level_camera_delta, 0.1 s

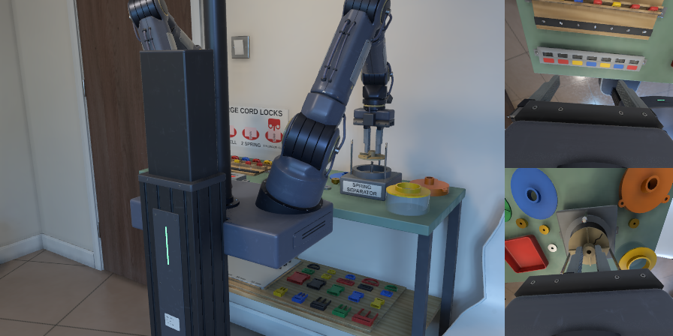R 359 306 1432, 1 100 0, 81 0 -58, 23. L -210 245 1686, 0 100 0, 81 0 -58, 110. Base. Camera 442, 0 24 97, 100 2 0

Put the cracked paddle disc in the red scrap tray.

R500459500500500500489 L500500500500500500500 B500500500
